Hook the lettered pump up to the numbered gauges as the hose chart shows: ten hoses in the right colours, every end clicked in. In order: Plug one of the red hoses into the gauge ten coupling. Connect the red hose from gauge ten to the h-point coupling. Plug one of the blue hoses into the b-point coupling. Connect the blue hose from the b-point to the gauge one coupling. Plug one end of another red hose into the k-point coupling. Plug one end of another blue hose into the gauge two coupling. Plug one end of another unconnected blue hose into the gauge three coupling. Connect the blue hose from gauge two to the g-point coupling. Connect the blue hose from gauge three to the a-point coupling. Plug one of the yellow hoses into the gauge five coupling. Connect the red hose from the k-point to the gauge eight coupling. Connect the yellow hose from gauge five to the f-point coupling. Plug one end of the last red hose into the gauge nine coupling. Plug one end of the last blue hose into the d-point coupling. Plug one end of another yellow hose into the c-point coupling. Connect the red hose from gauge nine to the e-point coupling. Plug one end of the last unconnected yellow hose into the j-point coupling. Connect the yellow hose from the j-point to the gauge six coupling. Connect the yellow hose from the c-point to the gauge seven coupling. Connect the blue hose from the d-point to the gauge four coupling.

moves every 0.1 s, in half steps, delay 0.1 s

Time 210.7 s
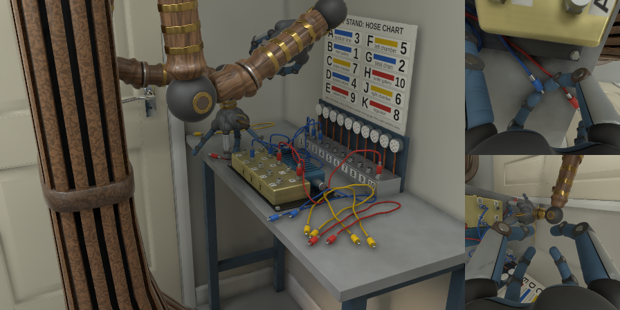C523 R525573602450556566532441575052t500464679i536500679m500536679r464500679e477570504 L500662641509600498473500404017t500518662i646500658m499482662r354500658e400567605

Lt500501501
Lt500498501m501502501
Lt500496501m500504501
hold
L500502500t500495500m500505500
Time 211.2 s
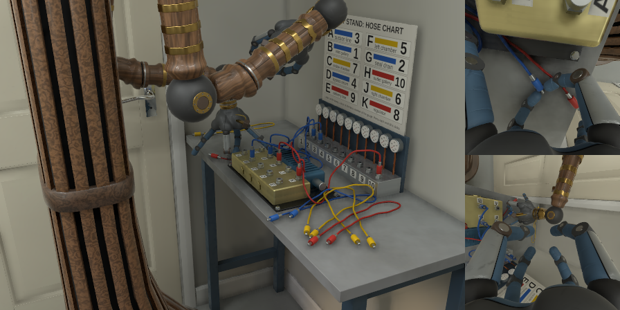C523 R525573602450556566532442575052t500464679i536500679m500536679r464500679e478570504 L500662641509600498473500404013t500516662i646500658m500484663r354500658e400567605

Lt500495500m500505500
Lt500497498m500505497
Lt500490492i496500503m500516488r506500505
Lt500484486i493500506m500525478r508500506
